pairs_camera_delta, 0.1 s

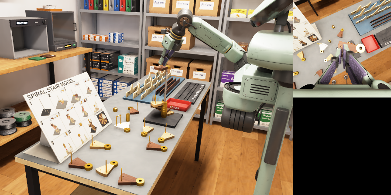R 78 -182 1278, -36 67 64, 75 -20 63, 3. Base. Camera 604, 4 -94 -34

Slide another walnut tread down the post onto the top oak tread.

position x=-3 y=+10 z=+6 rotation rx=+0.3 ry=+0.0 rz=+0.2 grip=-3
